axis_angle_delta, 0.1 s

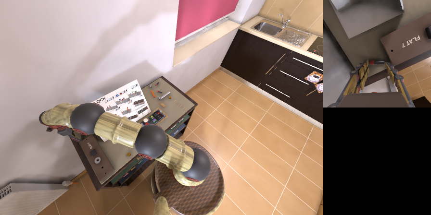R 594 535 48, 0 0 -100, -98 21 -1, 56. Base. Camera 40 165 904, 47 -27 -84, -49 -87 1

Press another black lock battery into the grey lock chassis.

position: 0.0 0.0 -0.7; rotation: 0.63 -0.77 0.10 0.2
base: 0.0 0.0 0.0
